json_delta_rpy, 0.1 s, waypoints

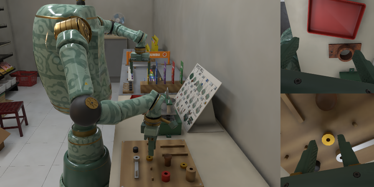R 328 -295 882, -1 0 -100, -26 -97 0, 38. L 308 332 1040, 0 0 -100, 97 -26 0, 98. Base. Camera 242 -1132 1431, 4 94 -34, 100 -4 0

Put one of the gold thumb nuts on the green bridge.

{"right": {"position": {"x": -9.2, "y": 3.2, "z": -23.9}}, "left": {"position": {"x": 0.4, "y": -0.2, "z": -0.4}, "rotation": {"roll": 0.3, "pitch": 0.0, "yaw": 0.1}}}
